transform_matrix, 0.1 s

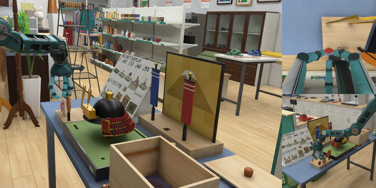R 439 333 864, 0 0 -100, -34 -94 0, 26, tips 0 -21 153, 19 11 153, -19 11 153. Base. Camera 382 -912 1208, 32 91 -26, 95 -31 5
matrix: 0.942 -0.336 0.002 0.439 -0.336 -0.942 -0.004 0.333 0.003 0.003 -1.000 0.864; gripper: 0.026; thumb: 0.000 -0.021 0.153; index: 0.019 0.011 0.153; middle: -0.019 0.011 0.153
base: 0.000 0.000 0.000

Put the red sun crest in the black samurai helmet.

matrix: 0.942 -0.336 -0.002 0.439 -0.336 -0.942 -0.002 0.334 -0.001 0.003 -1.000 0.860; thumb: 0.000 -0.022 0.153; index: 0.018 0.010 0.153
